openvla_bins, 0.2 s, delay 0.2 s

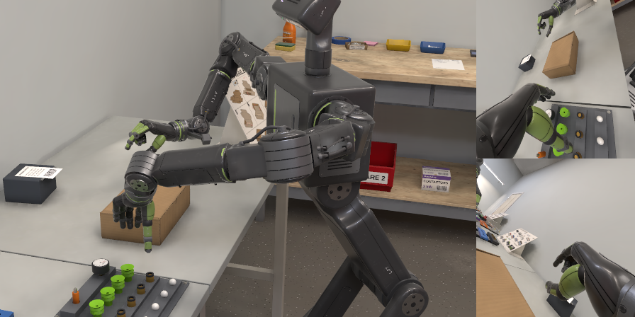R -293 -19 1947, -67 70 -26, -43 -65 -62, 20, tips 15 22 124, 16 71 125, 6 43 75, -10 40 67, -22 39 59. L -213 168 1524, -3 93 36, 36 35 -86, 96, tips 15 13 123, 21 -106 124, 4 -106 125, -12 -107 122, -28 -104 102. Base. Camera 1704, 1 -93 -36

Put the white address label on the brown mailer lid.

128 128 128 128 128 128 53 128 128 128 128 128 128 128 128 128 128 128 128 128 128 128 128 128 128 128 128 128 255 128 128 128 128 128 128 128 128 128 128 128 128 128 128 128 128 127 131
